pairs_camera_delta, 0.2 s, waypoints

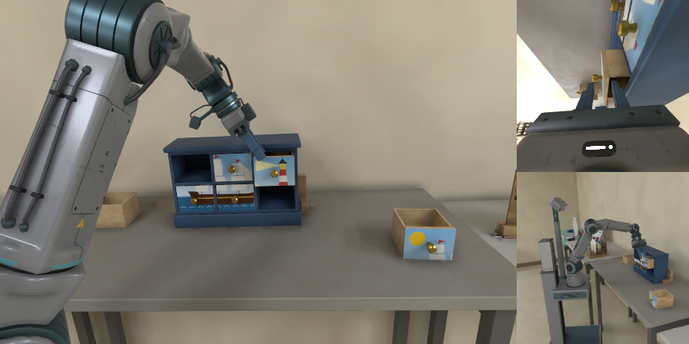R 2 -47 795, 56 78 28, -2 -33 95, 32. Base. Camera 416, -5 -95 -30

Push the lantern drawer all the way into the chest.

position x=+2 y=-5 z=-13 rotation rx=-2.7 ry=-14.3 rz=-0.9 | base forward=+0 left=+0 turn_left=+0.0
